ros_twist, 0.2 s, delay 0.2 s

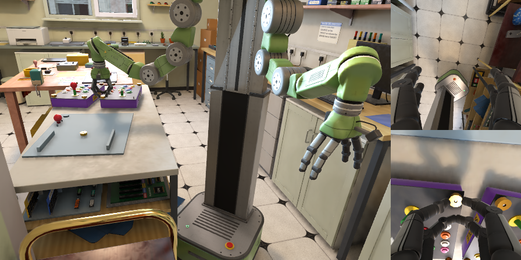R 163 -663 73, -10 -10 -99, 67 -74 1, 19, tips 17 -17 145, 18 18 146, -18 5 141, -18 -5 141. L 417 461 139, 0 0 -100, 79 -62 0, 126, tips 18 74 147, 18 -74 147, -18 -74 147, -18 74 147. Base. Camera 1109 442 494, -80 -45 -41, -50 86 3

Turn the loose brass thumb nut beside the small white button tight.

right_twist: {linear: {x: -0.001, y: 0.002, z: 0.002}, angular: {x: 0.00, y: 0.00, z: 0.00}}
right_gripper: {position: 0.024}
right_thumb: {thumb_x: 0.000, thumb_y: -0.016, thumb_z: -0.002}
right_index: {index_x: 0.000, index_y: 0.005, index_z: 0.002}
right_middle: {middle_x: 0.000, middle_y: 0.009, middle_z: 0.001}
right_ring: {ring_x: 0.000, ring_y: -0.009, ring_z: 0.001}
left_twist: {linear: {x: -0.001, y: 0.002, z: -0.001}, angular: {x: 0.00, y: 0.00, z: 0.00}}
left_gripper: {position: 0.126}
left_thumb: {thumb_x: 0.000, thumb_y: 0.000, thumb_z: 0.000}
left_index: {index_x: 0.000, index_y: 0.000, index_z: 0.000}
left_middle: {middle_x: 0.000, middle_y: 0.000, middle_z: 0.000}
left_ring: {ring_x: 0.000, ring_y: 0.000, ring_z: 0.000}
cmd_vel: {linear: {x: 0.000, y: 0.000}, angular: {z: 0.00}}
